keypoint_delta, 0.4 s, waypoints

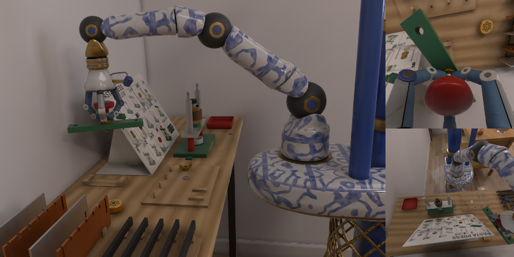R -267 271 1028, 0 100 0, -76 -1 -65, 6, tips 0 -14 131, 10 5 131, -7 4 131. Base. Camera 1273, -1 29 96, 100 5 0

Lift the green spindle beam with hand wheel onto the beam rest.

R499608499498500491501500510t500511493i482491484m518492485 B500500500
